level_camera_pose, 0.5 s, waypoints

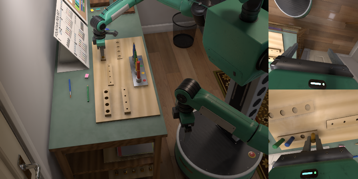R -234 1170 1385, 0 100 0, 12 0 -99, 16. L 157 986 702, 0 100 0, 13 0 -99, 110. Base. Camera 1230, -3 73 68, 100 4 0
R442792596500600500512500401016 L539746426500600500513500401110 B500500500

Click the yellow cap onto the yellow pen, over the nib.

R450780590500600500513500401008 B500499500
